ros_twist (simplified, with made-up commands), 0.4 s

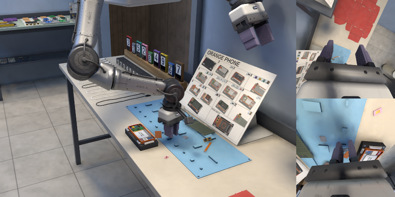R 338 -155 46, 0 0 -100, 3 -100 0, 17. L 624 -116 442, 56 0 -83, -1 -100 -1, 63. Base. Camera 1060 -900 645, -69 60 -41, 66 75 0

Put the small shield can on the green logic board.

right_twist: {linear: {x: -0.116, y: -0.057, z: 0.025}, angular: {x: 0.00, y: -0.01, z: 1.12}}
right_gripper: {position: 0.014}
left_twist: {linear: {x: 0.000, y: 0.000, z: 0.000}, angular: {x: 0.00, y: 0.00, z: 0.00}}
left_gripper: {position: 0.063}
cmd_vel: {linear: {x: 0.000, y: 0.000}, angular: {z: 0.000}}
